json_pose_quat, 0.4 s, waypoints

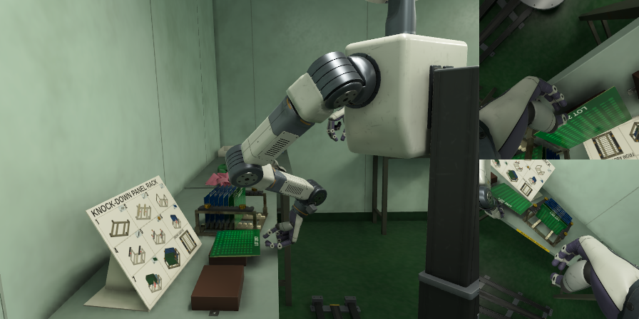R 480 -300 1174, 0 0 -100, 64 76 0, 11, tips 15 34 124, 23 60 125, 6 60 125, -10 40 66, -22 39 59. L 428 134 869, 59 75 -29, 18 23 96, 11, tips 15 -34 124, 24 -60 126, 7 -60 126, -10 -40 66, -21 -40 59. Base. Camera -451 847 1336, 81 -56 -16, -58 -82 -5
{"right": {"position": [0.480, -0.300, 1.174], "rotation": [0.000, -0.343, -0.939, 0.000], "gripper": 0.011, "thumb": [0.015, 0.034, 0.124], "index": [0.023, 0.060, 0.125], "middle": [0.006, 0.060, 0.125], "ring": [-0.010, 0.040, 0.066], "little": [-0.022, 0.039, 0.059]}, "left": {"position": [0.428, 0.134, 0.869], "rotation": [0.196, 0.263, 0.759, 0.562], "gripper": 0.011, "thumb": [0.015, -0.034, 0.124], "index": [0.024, -0.060, 0.126], "middle": [0.007, -0.060, 0.126], "ring": [-0.010, -0.040, 0.066], "little": [-0.021, -0.040, 0.059]}, "base": [0.000, 0.000, 0.000]}

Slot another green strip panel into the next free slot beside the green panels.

{"right": {"gripper": 0.012, "middle": [0.006, 0.061, 0.125], "ring": [-0.010, 0.040, 0.065], "little": [-0.021, 0.039, 0.060]}, "left": {"position": [0.427, 0.134, 0.867], "rotation": [0.199, 0.262, 0.755, 0.567], "gripper": 0.012, "index": [0.024, -0.060, 0.125], "middle": [0.007, -0.059, 0.126], "little": [-0.021, -0.040, 0.058]}}
